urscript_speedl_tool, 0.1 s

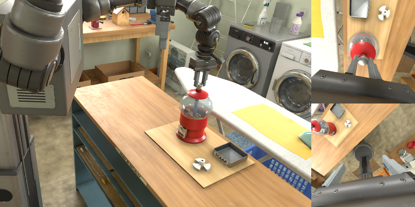R 35 248 823, 0 100 0, 7 0 -100, 110. L 237 547 1185, 1 100 0, -89 0 -45, 28. Base. Camera 828, 4 49 87, 100 -8 0

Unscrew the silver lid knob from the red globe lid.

speedl(in_tool([0.000, 0.000, 0.000, 0.00, 0.00, 0.00]), a=5) # right
rq_move(0) # right
speedl(in_tool([0.000, 0.000, 0.000, 0.01, -0.01, -2.09]), a=5) # left
rq_move(201) # left
set_base([0.000, 0.000, 0.00])
